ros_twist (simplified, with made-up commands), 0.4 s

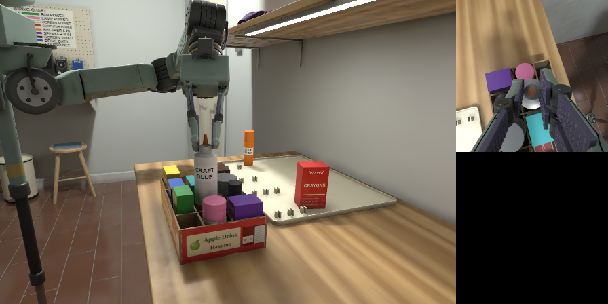R 587 -369 979, -11 -56 -82, -98 19 0, 19. Base. Camera 495 -831 1082, 26 93 -26, 96 -27 2

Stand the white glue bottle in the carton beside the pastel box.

twist: {linear: {x: 0.002, y: 0.003, z: -0.064}, angular: {x: 0.00, y: 0.00, z: 0.00}}
gripper: {position: 0.010}
cmd_vel: {linear: {x: 0.000, y: 0.000}, angular: {z: 0.000}}
